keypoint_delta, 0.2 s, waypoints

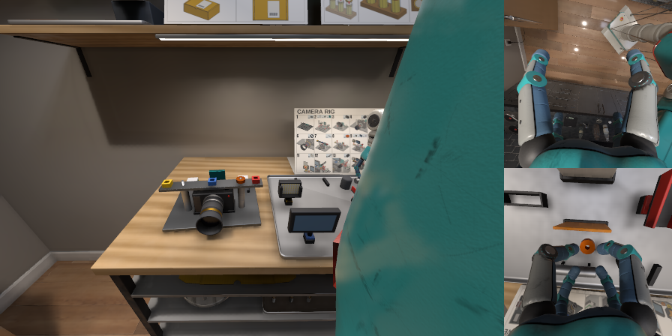R 441 331 535, 6 99 -10, -74 12 66, 39, tips 0 -26 123, 26 0 123, 0 26 123, -27 0 123. L -447 -242 -297, 0 100 0, 57 0 82, 126, tips 0 73 123, 73 0 123, 0 -73 123, -73 0 123. Base. Head -55 28. Camera 385, 0 47 88, 100 0 0

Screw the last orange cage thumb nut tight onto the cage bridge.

R501524498504500498498501504t500500500i500500500m500500500r499500500 L500500501499500500499500500 B500500500
